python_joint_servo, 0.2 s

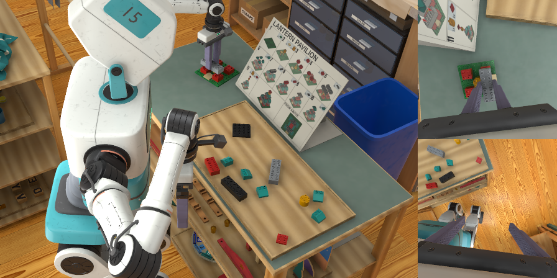R joints 132 67 -83 131 -45 111 -106, 240 -260 1063, 0 0 -100, 0 -100 0, 128. L joints 80 92 -87 81 92 -83 -57, 346 628 808, 0 0 -100, -71 -70 0, 30. Torso joints 281. Base. Camera 251 -1136 2146, 4 71 -70, 100 -2 3
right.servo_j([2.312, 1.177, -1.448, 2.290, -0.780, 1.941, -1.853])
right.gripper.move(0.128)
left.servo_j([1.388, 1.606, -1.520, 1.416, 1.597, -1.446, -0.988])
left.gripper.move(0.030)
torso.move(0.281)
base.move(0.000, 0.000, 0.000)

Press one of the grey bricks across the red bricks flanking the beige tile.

left.servo_j([1.376, 1.602, -1.528, 1.414, 1.599, -1.426, -0.984])
left.gripper.move(0.000)
